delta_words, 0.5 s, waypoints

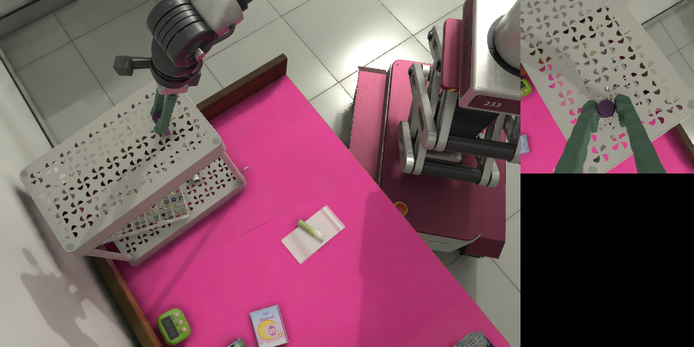R -192 784 403, -31 95 -4, -26 -5 96, 19. Camera 1632, 0 94 35, 100 0 0

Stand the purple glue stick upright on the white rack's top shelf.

R right 0 tipright 1 open 26
